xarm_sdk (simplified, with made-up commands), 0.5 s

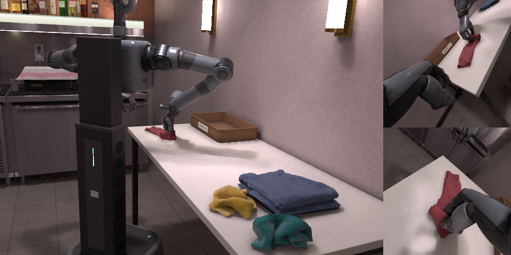R 307 -144 842, -11 -10 -99, 68 72 -15, 9, tips 17 33 124, 24 58 125, 6 58 125, -13 51 121. L 453 228 904, 6 -19 -98, -28 94 -20, 28, tips 17 -25 124, 26 -69 125, 6 -69 124, -15 -69 121. Base. Camera -1388 -1015 1367, 89 38 -25, 40 -91 4
right.set_servo_cartesian([306.6, -144.2, 842.0, -171.6, -0.4, 136.4])
right.set_gripper_position(76)
right.move_thumb(16.5, 32.6, 123.6)
right.move_index(24.4, 57.6, 125.2)
right.move_middle(5.6, 57.6, 124.8)
right.move_ring(-13.0, 51.4, 120.9)
left.set_servo_cartesian([453.0, 228.4, 903.9, -168.3, 0.2, -163.5])
left.set_gripper_position(246)
left.move_thumb(16.8, -24.7, 123.5)
left.move_index(25.5, -68.9, 124.6)
left.move_middle(5.6, -68.9, 124.5)
left.move_ring(-14.6, -69.2, 120.9)
base.move(0.0, 0.0, 0.0)

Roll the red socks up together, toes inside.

right.set_servo_cartesian([313.4, -138.5, 830.3, -171.6, -0.4, 136.4])
right.set_gripper_position(49)
right.move_thumb(17.0, 34.6, 123.8)
right.move_index(24.5, 56.5, 124.2)
right.move_middle(5.6, 56.8, 124.6)
right.move_ring(-13.1, 51.2, 120.8)
left.set_servo_cartesian([452.8, 228.2, 903.8, -168.3, 0.2, -163.5])
left.set_gripper_position(247)
left.move_thumb(16.9, -24.9, 123.6)
left.move_index(25.1, -68.6, 125.0)
left.move_middle(5.6, -68.7, 124.6)
left.move_ring(-14.2, -68.9, 120.9)
